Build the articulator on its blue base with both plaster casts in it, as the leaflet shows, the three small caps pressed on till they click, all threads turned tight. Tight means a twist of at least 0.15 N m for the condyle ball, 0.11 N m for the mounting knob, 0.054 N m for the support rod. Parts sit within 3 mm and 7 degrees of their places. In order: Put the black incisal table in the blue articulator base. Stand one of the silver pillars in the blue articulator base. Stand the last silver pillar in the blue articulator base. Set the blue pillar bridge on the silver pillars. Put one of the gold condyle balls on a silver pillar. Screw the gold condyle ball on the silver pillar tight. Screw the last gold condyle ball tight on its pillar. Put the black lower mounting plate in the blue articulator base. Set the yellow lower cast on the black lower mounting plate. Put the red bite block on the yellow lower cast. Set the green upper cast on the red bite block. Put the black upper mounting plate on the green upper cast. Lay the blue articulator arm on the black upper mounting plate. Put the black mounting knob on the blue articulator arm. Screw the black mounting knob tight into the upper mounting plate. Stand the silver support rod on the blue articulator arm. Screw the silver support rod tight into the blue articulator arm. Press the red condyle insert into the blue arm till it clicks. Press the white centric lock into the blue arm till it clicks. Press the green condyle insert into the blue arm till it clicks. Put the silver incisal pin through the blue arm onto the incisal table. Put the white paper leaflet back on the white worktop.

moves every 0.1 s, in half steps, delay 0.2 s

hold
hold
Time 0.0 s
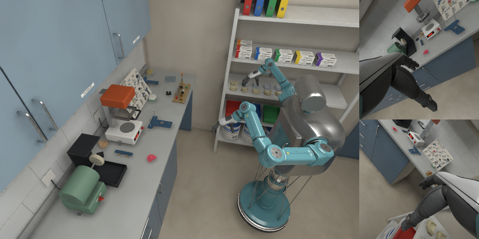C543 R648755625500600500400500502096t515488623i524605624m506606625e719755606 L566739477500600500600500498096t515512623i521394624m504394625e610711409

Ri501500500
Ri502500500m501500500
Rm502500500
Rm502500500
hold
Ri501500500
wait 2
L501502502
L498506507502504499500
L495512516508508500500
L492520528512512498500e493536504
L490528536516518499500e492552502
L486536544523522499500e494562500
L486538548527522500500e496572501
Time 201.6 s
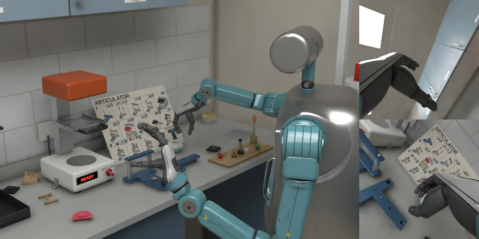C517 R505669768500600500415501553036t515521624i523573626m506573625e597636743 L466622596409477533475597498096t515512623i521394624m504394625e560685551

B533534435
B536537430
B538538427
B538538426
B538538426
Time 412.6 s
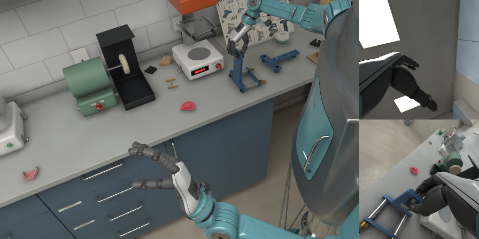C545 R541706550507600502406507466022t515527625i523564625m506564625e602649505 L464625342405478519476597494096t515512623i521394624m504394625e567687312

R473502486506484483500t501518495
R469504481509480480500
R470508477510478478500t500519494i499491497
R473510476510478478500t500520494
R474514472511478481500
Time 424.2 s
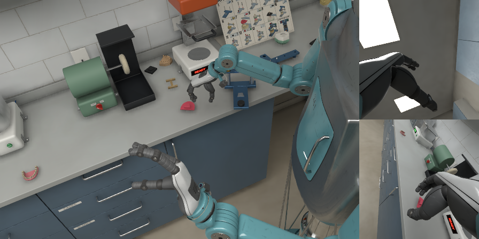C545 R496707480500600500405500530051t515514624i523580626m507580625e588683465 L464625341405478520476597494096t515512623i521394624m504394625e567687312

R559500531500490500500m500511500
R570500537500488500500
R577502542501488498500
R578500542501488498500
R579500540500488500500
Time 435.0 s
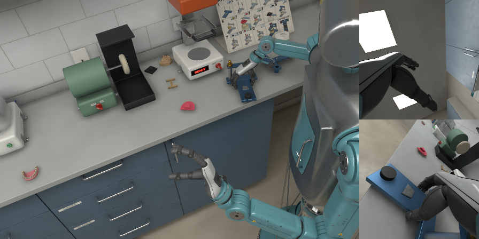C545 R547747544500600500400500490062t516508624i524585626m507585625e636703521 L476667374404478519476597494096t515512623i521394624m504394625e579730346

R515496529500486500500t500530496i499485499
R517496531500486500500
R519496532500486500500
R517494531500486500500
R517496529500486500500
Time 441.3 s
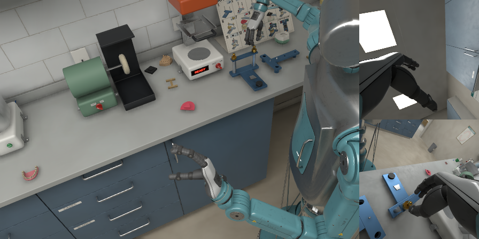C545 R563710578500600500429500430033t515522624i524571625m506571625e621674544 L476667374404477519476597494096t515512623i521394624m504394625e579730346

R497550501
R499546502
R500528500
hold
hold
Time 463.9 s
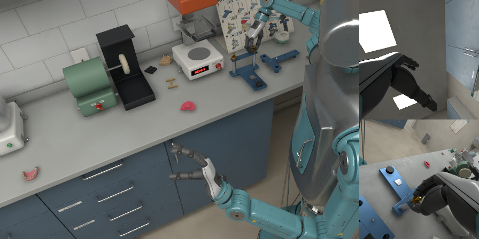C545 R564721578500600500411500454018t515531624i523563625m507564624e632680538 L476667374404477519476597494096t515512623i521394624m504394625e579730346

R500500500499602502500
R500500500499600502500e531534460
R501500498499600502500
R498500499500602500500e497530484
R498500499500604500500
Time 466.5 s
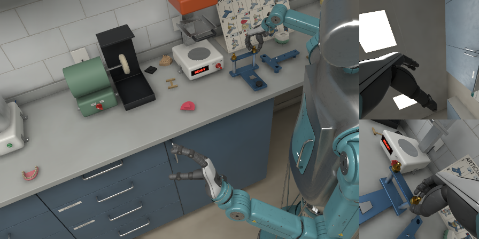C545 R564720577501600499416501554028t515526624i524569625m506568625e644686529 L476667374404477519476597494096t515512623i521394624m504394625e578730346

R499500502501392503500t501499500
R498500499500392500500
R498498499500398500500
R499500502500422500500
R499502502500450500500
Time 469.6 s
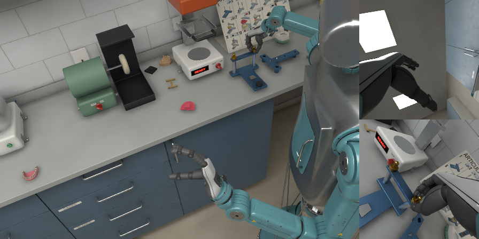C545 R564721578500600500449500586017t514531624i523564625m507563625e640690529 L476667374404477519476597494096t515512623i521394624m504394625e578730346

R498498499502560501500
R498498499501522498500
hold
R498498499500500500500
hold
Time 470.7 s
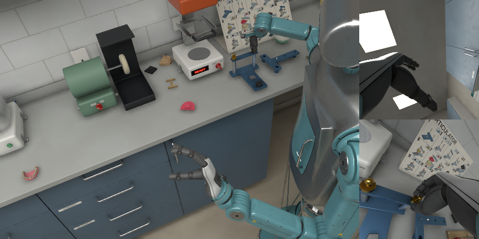C545 R563721578499600501500499600020t514529624i524565626m507565625e633690533 L476667374404477519476597494096t515512623i521394624m504394625e578730346

R501496498500464500500t500497500i500503500m500503499
R501498498498434499500
R502500501499408497500i500501500e550490473
R502500501500396500500i500501500m500501500
R502500501499392502500t501499500
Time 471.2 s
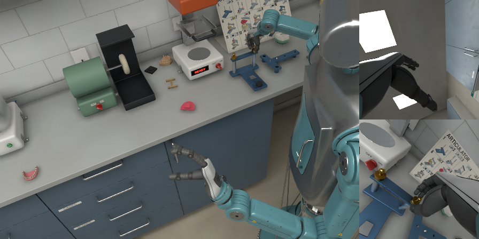C545 R563720577501600500453500588027t514526624i524568626m507568625e641689529 L476667374404477519476597494096t515512623i521394624m504394625e578730346

R501500503499392502500m500501501
R501500503502394501500
R499498502502394501500t500499500
R499500502500392500500
R497500501498392499500
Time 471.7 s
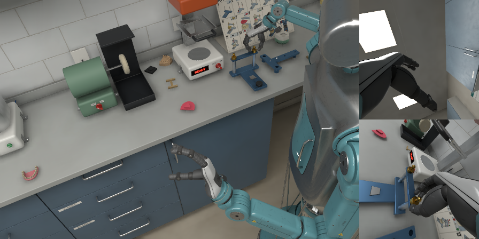C545 R564720578500600501400500508029t515525624i524569626m507569626e640684532 L476667374404477519476597494096t515512623i521394624m504394625e578730346

R498498499500396500500
R500498500500420500500
R500502500500450500500
R500504500500472500500
R500506500500486500500
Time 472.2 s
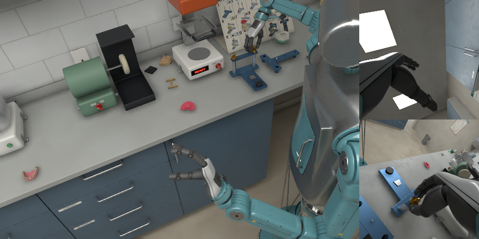C545 R563720578500600500425500434029t515525624i524569626m507569626e624675543 L476667374404478519476597494096t515512623i521394624m504394625e578730346

hold
hold
hold
R502500501501500498500t500504501i500494500m500494500
hold
R499502502t500505500i500494500m500494500
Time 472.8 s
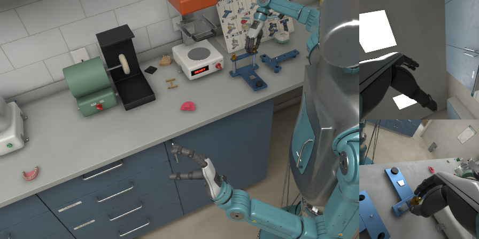C545 R564721578500600500429500430027t515525624i524568626m507568626e622674544 L476667374404477519476597494096t515512623i521394624m504394625e578730346

Rt500502500i500498500m500498500
R500500500500502500500t500505498i500498499m500498499
R500500500500506500500t501508497i500497498m500497498
R500500500500512500500t501508498
R500500500500522500500t501508498i499496499m499497499
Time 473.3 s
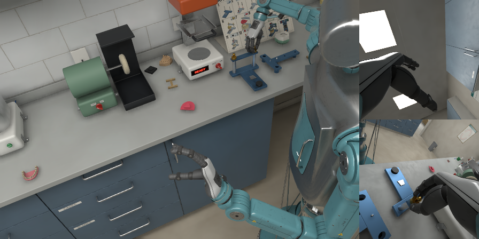C545 R564721578500600500428500431018t515529624i524563625m507563625e623674543 L476667374404477519476597494096t515512623i521394624m504394625e578730346

R501500498500552500500e547522476
R501500498503584499500t501508498
R501500498502598501500t501509498m500497499
R500500500501602503500t502510498i500495499
R500500500499602502500t503511498m500496499
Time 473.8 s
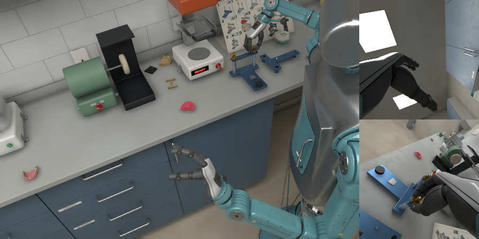C545 R564721578501600501402501481018t514529624i523562625m506562625e636681536 L476667374404477519476597494096t515512623i521394624m504394625e578730346

R501500498500602500500i499495499e531534460
R501500498502602501500
R499500497502602501500t502509497
R499500497499602502500
R498500499499602502500
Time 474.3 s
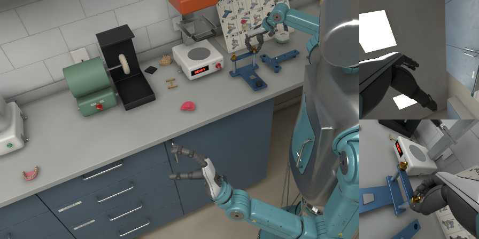C545 R564721578501600501427501569017t514531624i524563626m506563626e643688527 L476667374404477519476597494096t515512623i521394624m504394625e579730346

R498500499500602500500
R498500499503596499500e446490540
R500500500503560499500
R500498500501522498500
hold
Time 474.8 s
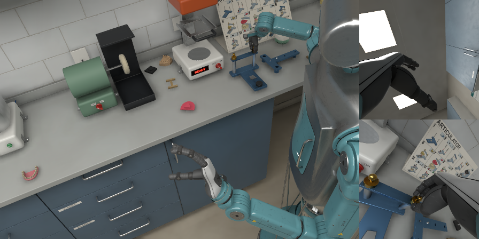C545 R564721578500600501501499600017t514530624i524563626m506562625e633689533 L476667374404478519476597494096t515512623i521394624m504394625e579730346

hold
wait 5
Rt502505499i499497499m500497499
R499498497500498500500t501500500i500499500m500499500
R501496498500494500500t500499500i500501500m500501500
R500494500500488500500t500498500i500502500m500502500
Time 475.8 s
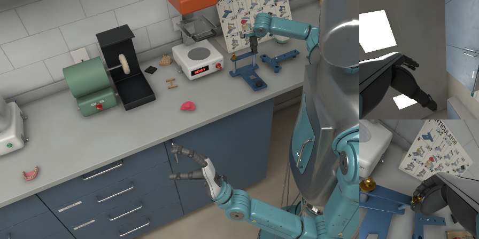C545 R564721578500600501502499600018t514530624i524563626m506563626e632689534 L476667374404477519476597494096t515512623i521394624m504394625e579730346

R500494500500476500500t500498500i500502500m500502500
R501496498498462499500t500497500i500503500m500503500
R501498498498434499500i500503500m500504500
R500500500498408499500i500503500m500504500e548494472
R502500501500396500500t500499500
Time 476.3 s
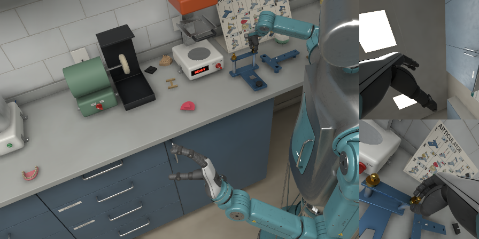C545 R563720577501600500477500597025t514527624i524567626m506566626e638690530 L476667374404477519476597494096t515512623i521394624m504394625e579730346

R502500501500394500500
R501500503499394502500t501499500m500500499
R501500503497392501500
R499498502500392500500
R497498501500392500500
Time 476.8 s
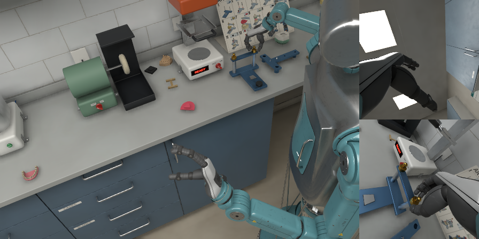C545 R564720578501600500407501537029t515525624i524569626m506569625e642684530 L476667374404477519476597494096t515512623i521394624m504394625e578730346

R498500499498392499500
R500500500497398501500
R499500502499422502500
R499502502500450500500
R500504500501472498500
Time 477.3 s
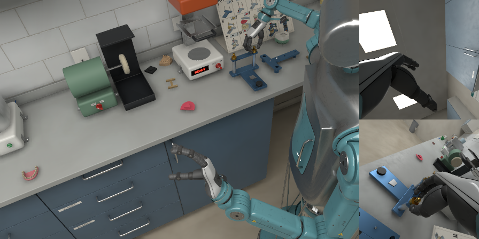C545 R564720578500600500417500444029t515525624i524569626m506569625e626676542 L476667374404478519476597494096t515512623i521394624m504394625e579730346

R500504500501486498500
hold
R500500500500498500500
hold
hold
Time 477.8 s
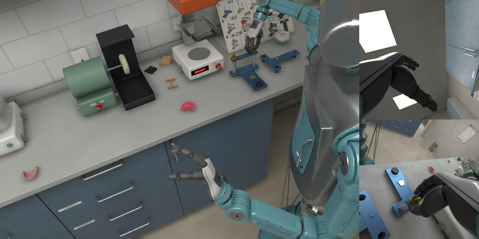C545 R564721578501600500429500429029t515525624i524569626m506569625e622674544 L476667374404477519476597494096t515512623i521394624m504394625e579730346

hold
hold
R500502500
hold
R502502501
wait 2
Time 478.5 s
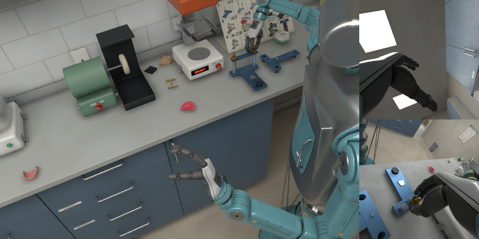C545 R564721578500600500429500429029t515525624i524569626m506569625e622674544 L476667374404477519476597494096t515512623i521394624m504394625e579730346

hold
R498500499t500504500i500493499m500496500
R498502499502502501500
Rm500496500
Rt500498500i500497500m500496500
R500500500500502500500i500501500m500496500
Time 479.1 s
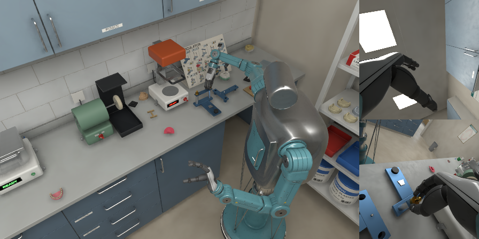C544 R541801643500600501446501416021t515528624i524563625m506565625e606754623 L501746425403477497478597489096t515512623i521394624m504394625e607809420

R500500500500506500500t500503500i499500500m501500500
R500500500500512500500t501508499i499498499m500500499
R500500500499522502500t501512498i499495499m500497499e521506497
R500502500500552500500m500497499
R498502499500582500500i500495499m500497499
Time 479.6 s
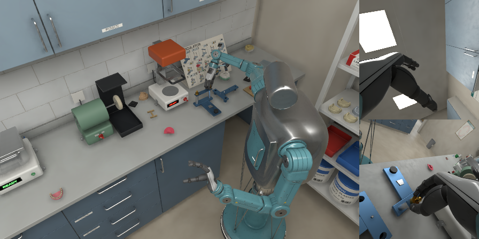C544 R541801643500600501438500421018t515529624i523562625m506563624e609755622 L501746425403477497478597489096t515512623i521394624m504394625e607809420

R501500498499598502500m500497499
R501500498499602502500t502510497
R501502498500602500500e560534464
R499502497502602501500e542534467
R498500499501602503500
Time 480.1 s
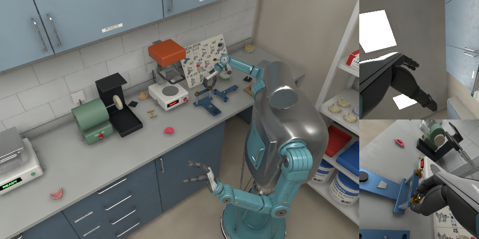C544 R541801643501600501400501496017t514530624i524562625m506563625e627764614 L501746425403478497478597489096t515512623i521394624m504394625e607809420

R498500499499602502500
R498502499499604502500
R498500499502604501500
R498500499500602500500t504509498m500495498e448504519
R498500499500596500500
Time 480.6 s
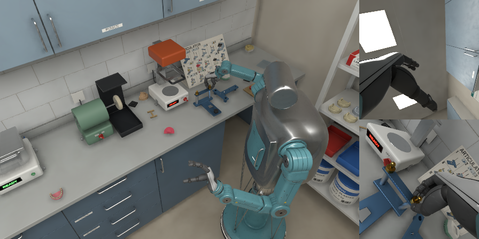C544 R541801643500600500439500579017t514530624i524562625m506563625e626770612 L501746425403477497478597489096t515512623i521394624m504394625e607809420

R498500499503560499500e457490520
R500500500501522498500
hold
Rt501505499i499497499m499496499
R501500498t500504499i499498499m499497499
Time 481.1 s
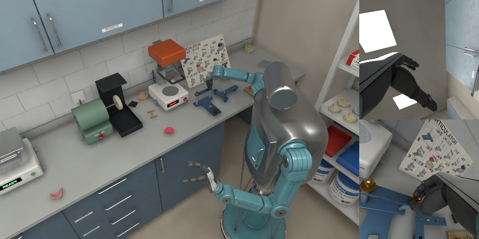C544 R540801643499600500480500598016t517531624i524561625m507563625e618769615 L501746425403477497478597489096t515512623i521394624m504394625e607810420

Rt500501500i500499500m500499500
R501500498t500499500i501500500m501500500
R501498498500494500500t500499500i500501500m501501500
R500496500500486500500t500498500i500502500m500502500
R500494500500476500500t500497500i500502500m500502500
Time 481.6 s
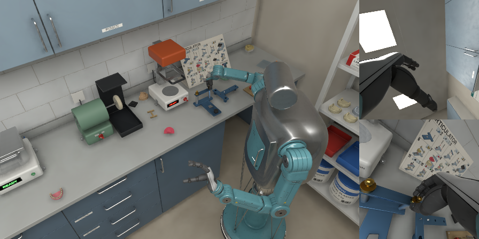C544 R541801643500600500478500598019t517529624i525563625m507565625e618769615 L501746425403477497478597489096t515512623i521394624m504394625e607810420

R500494500500464500500t500496500i500503500m500503500
R500498500500436500500t500498500i500504500
R500500500500408500500t499498500m500502500e554494482
R502500501500394500500i500503500
R502500501500392500500
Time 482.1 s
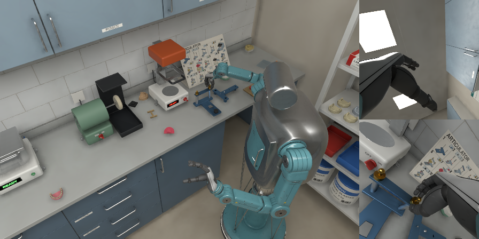C544 R540800643500600500434500575027t516526624i524568625m507568625e627769612 L501746425403477497478597489096t515512623i521394624m504394625e607809420

R501500503500392500500
R499498502499394502500
R499498502499394502500
R499500502500392500500
R497500501500392500500
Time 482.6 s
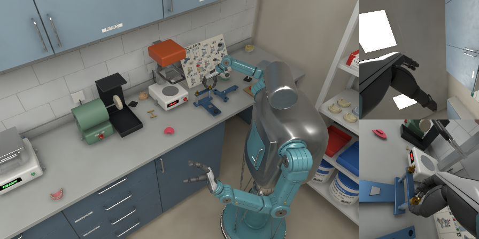C544 R541800643500600500401500486029t516525624i524569625m507569625e626763616 L501746425403477497478597489096t515512623i521394624m504394625e607809420

R498498499500396500500
R500500500500420500500
R500502500500450500500
R500504500500472500500
R500504500501486498500
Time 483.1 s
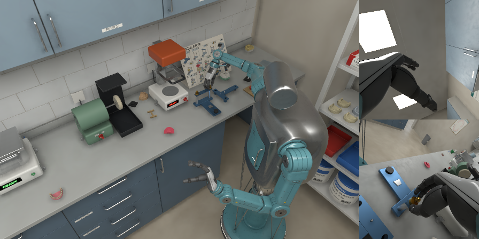C544 R541800643500600500441500419029t516525624i524569625m507569625e607754622 L501746425403478497478597489096t515512623i521394624m504394625e607809420

hold
hold
R502502501500500500500t499502500i499497500m499497500
R503504502t499505500i499495500m499495500
Ri500495500m500495500
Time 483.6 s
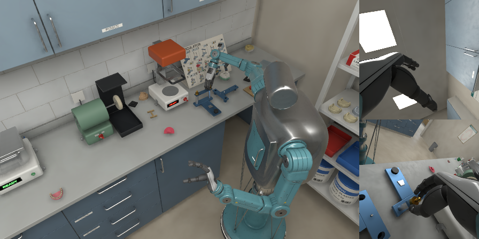C544 R541801643500600500447500415028t515525624i524569625m507568625e606753623 L501746425403477497478597489096t515512623i521394624m504394625e607809420

R502502501t500504500i500495500m500495500
R500502500500502500500t500499500i500498500m500499500
R500502500500506500500t501503499m500498499
R500500500500512500500t501507498i500498499m500497498
R500500500500522500500t501510498i499496499m500495498
